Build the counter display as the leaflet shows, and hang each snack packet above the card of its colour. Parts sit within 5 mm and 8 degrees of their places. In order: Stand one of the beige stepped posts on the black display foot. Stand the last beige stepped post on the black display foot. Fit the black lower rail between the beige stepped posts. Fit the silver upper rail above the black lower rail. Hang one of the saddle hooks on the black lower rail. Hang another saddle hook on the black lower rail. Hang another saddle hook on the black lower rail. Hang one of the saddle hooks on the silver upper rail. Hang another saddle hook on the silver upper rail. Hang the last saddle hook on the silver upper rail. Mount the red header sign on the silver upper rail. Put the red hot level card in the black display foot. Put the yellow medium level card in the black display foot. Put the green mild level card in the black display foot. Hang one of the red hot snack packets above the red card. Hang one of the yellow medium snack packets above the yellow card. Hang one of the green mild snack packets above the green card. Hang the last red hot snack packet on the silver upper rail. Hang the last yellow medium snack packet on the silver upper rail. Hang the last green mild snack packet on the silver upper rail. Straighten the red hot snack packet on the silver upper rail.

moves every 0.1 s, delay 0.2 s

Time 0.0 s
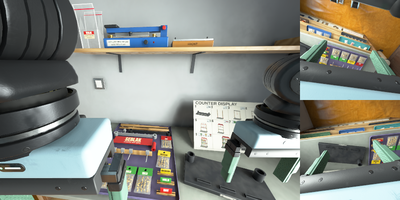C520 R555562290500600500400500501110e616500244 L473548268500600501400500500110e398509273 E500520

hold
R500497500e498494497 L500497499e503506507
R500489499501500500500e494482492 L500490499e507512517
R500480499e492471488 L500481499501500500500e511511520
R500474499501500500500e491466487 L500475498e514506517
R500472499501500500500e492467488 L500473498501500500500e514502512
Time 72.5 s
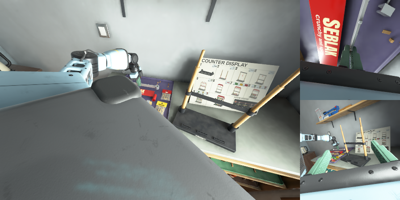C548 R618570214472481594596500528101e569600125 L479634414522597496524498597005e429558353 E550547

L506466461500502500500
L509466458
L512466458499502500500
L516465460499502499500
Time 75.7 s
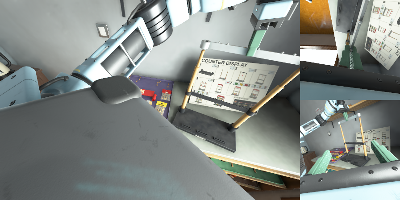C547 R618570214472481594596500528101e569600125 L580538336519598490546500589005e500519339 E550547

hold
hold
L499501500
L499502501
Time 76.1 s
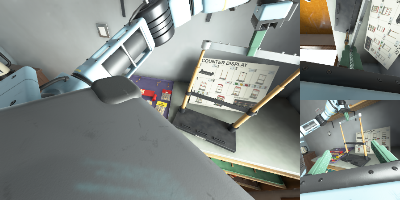C547 R618570214472481594596500528101e569600124 L580539336519598491546499589005e501519339 E550547

L499503501
L499504501
L499503500
L499503500
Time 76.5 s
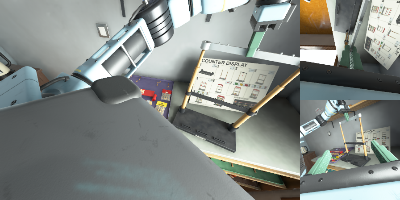C547 R618570214472481594596500528101e569600124 L580539337519598491546499589005e501520339 E550547

L500503500
L500505500
L500506500
L501508501
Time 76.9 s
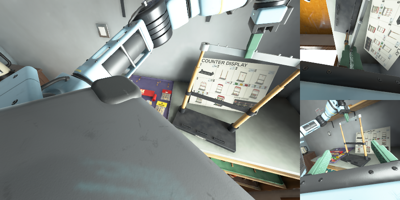C547 R618570214472481594596500528101e570600125 L580540337520598491546499589005e500521340 E550547

L501508501
hold
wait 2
L501506502
L501504502500500500500
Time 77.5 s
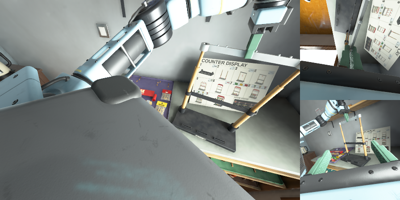C547 R618570214473481594596500528101e570600125 L580541337520598491546499589005e500521341 E550547

L500500501
L500497500
L500495500
L499494498
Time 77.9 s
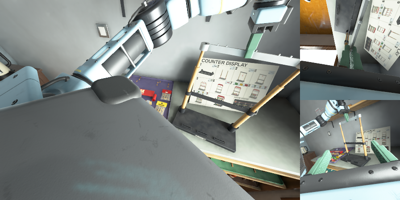C547 R618570214472481594596500528101e569600124 L580540337520598491546499589005e500521340 E550547

hold
hold
hold
L501501500
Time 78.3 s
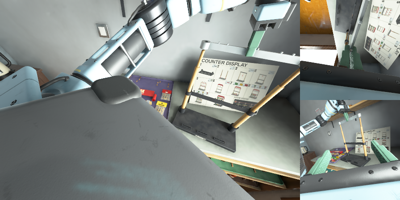C547 R618569214472481594596500528101e569600125 L579539336520598491546499589005e500520340 E550547

L502502499
L501503499
L500504500
L500504501
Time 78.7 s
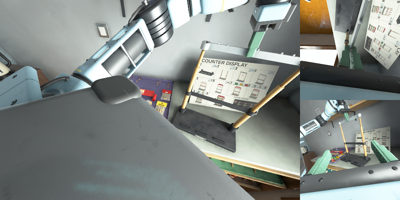C547 R618569214472481594596500528101e569600125 L580539336520598491546499589005e500520340 E550547

L500503500499500500500e499499500
L500503499e498499501
L500503500
L500505500
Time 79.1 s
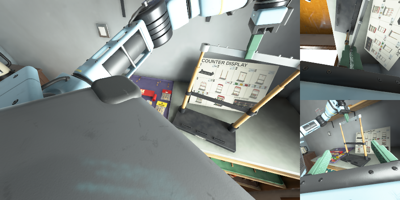C548 R618570214472481594596500528101e570600125 L580541336520598490546499589005e500521340 E550547

L500502500
L500502500
hold
hold
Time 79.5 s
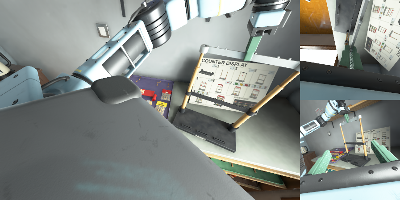C547 R618569214472481594596500528101e569600124 L580542336520598490546499589005e500521341 E550547

L500507500
L500515500
L500524500
L500528500
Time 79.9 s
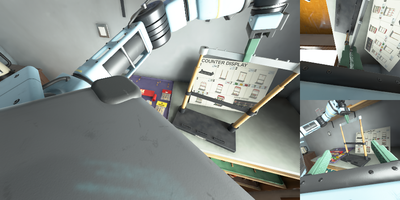C547 R618570214472481594596500528101e569600125 L580545336520598490546499589005e499522341 E550547

L499527500
L500520500
L500512500
L500506499
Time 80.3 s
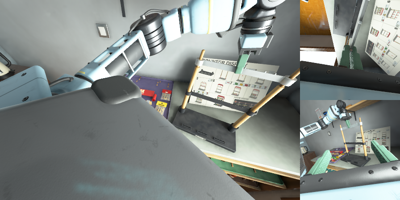C548 R618570214472481594596500528101e569600124 L580556336520598490546500589005e497529344 E550547

hold
hold
hold
L500502500500500500516
hold
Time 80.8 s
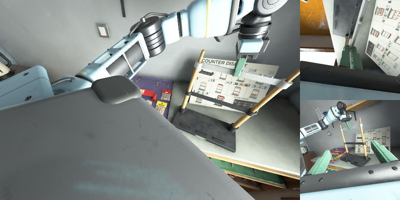C547 R618570214472481594596500528101e569600125 L580558336520598490546499589005e497531345 E550547

hold
hold
L500497500
L499493501
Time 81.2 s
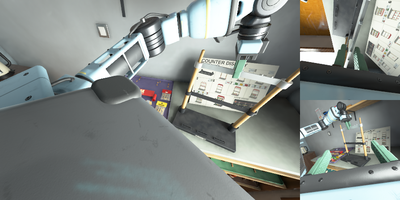C548 R618570214472481594596500528101e569600124 L580559336520598490546499589021e497531345 E550547

L497487501e499490498
L496480501e498486497
L492478498501503500500
L488483492502506499500
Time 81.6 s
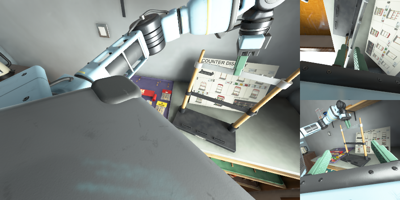C548 R618570214472481594596500528101e569600125 L579556336520598490546499589021e497529345 E550547

L482489485503510498500
L476497479504514497500
L473504477505517497500
L472509480506518497500
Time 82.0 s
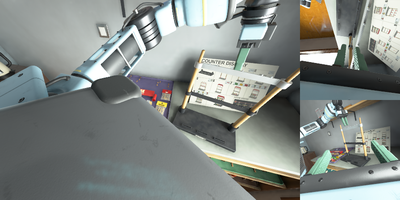C547 R619570215472481594596500528101e570600125 L573548332521597492556495583021e493526346 E550547

L472514485507517496500e474507513
L471519490507517496500
L471523495507517497500
L471525501508516497500
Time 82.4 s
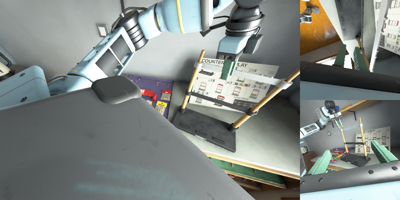C547 R618570214472481594596501528101e569600124 L560553324525597496575483564021e482528351 E550547

L472530508510515497500
L473534514511515497500
L475536521511514498500
L477537527512513499500
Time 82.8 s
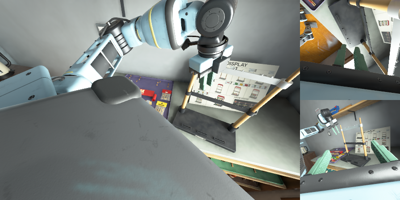C547 R618569214472481594596500528101e569600124 L548565325530595504586471541021e468535356 E550547

L479538533513512500500e464514501
L481537537514511501500
L485535541514510502500
L488534544514509504500
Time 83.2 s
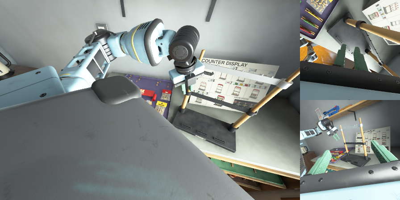C548 R618569214472481594596500528101e569600124 L538582338533593516592465518021e452543358 E550547

L491531547514508505500
L494528549514507505500
L497525550514506505500
L499521549513505506500
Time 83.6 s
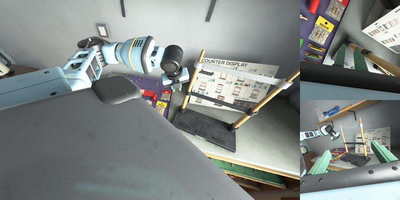C547 R618569214473481594596500528101e569600124 L533596358530590531595469498021e442548357 E550547

L500516541511504506500
L502510529508503504500
L502505517505501502500e505498500
L501502507
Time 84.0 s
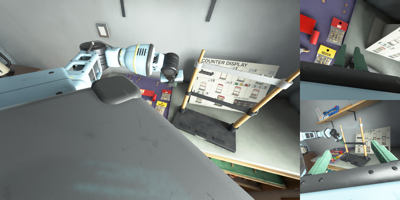C548 R618569214473481594596500528101e569600124 L533604375526586543596477487021e442552357 E550547

hold
hold
L500499500500500500500
L500499500 B500498503
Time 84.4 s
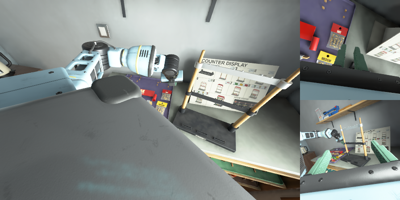C547 R619570215473481594596500528101e570600125 L534606380525585547597480485021e444552357 E550547

B499493510
B498487521
B497481531
B496475540
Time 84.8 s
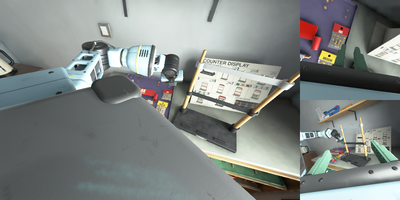C548 R619570214472481594596500528101e569600124 L534606380525585547597480485021e445551358 E550547

B496471547
B496468552
B495466555
B495466556
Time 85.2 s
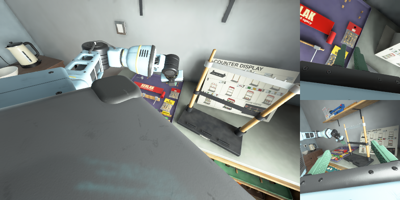C547 R619570215472481594596500528101e567600125 L534606380525585547597480485021e446552360 E550547

B496467553
B496470549
B497474543
B497479535
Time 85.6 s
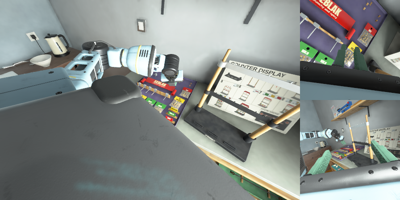C547 R619570215472480594596500528101e570600125 L534605380525585547597480485021e444552358 E550547

B498485525
B499491514
hold
hold
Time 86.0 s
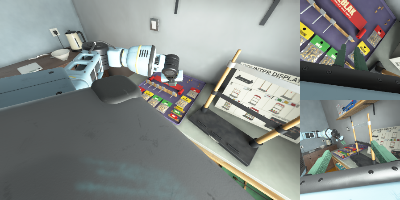C547 R618570215472480594596500528101e569600125 L534605380525585547597480485021e444552359 E550547

hold
hold
hold
hold
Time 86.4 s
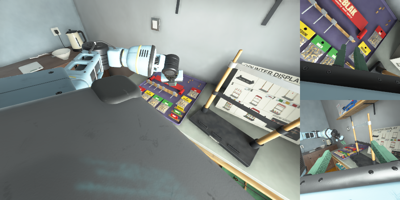C548 R619570215472481594596500528101e570600125 L534606380525585547597480485021e444552357 E550547

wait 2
E495499
E474495
E442490
E414485
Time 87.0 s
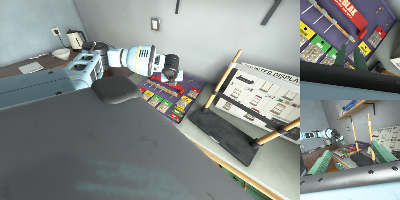C547 R619570215472481594596500529101e570600125 L533606380525585547597480485021e443552357 E550547

E402482
E413484
E442489
hold
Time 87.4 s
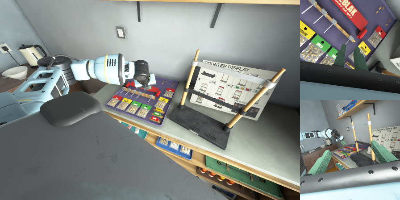C544 R617571251445481581583500556101e598602151 L486607383510585552597480515021e407553334 E532544

hold
hold
hold
hold
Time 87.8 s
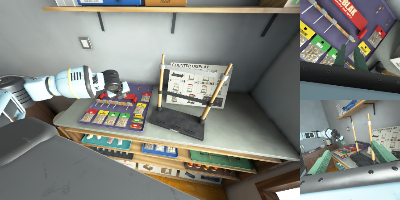C542 R610572274430481569570500571101e611602171 L456608378499585553592480533021e388554314 E521542

hold
L494505501501502501500
L488510501503505502500
L479516500504508504500
L473520500506511505500
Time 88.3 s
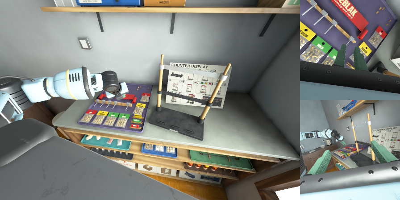C542 R610572274430481569570500571101e611602172 L454608378499584554592480533021e387554313 E521542

L470522500507513506500
L470521500507514506500
L473520502508514506500
L477520504508514507500
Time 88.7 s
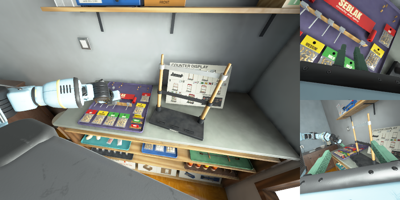C542 R610572274430481569570500571101e612602172 L442618378502579561598486514021e379556305 E521542

L482521508507513506500
L486522511506512505500
L491518511505509504500
L496512508504506503500
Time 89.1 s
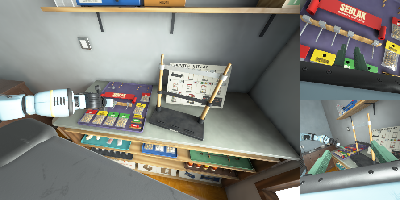C542 R610572274430481569570500571101e612602172 L433626380508573568600494495021e373557299 E521542

L499506504
hold
hold
hold
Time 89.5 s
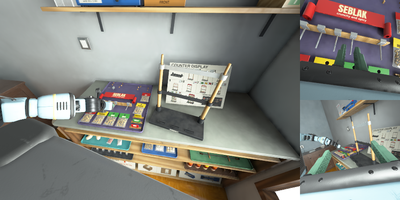C542 R610572274430481569570500571101e611602172 L431632384511569572599499485021e374559299 E521542

hold
L501502502
L502505505
L504510508
L505512510
L505512510501500499500
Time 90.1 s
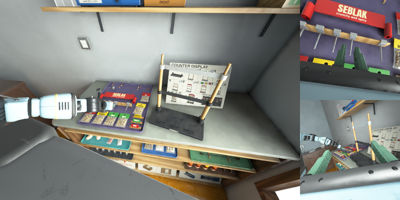C542 R610572274430481569570500571101e612602172 L431633385511569571599499485021e374560300 E521542

L503510509
L502509508
L502507507
L501506505
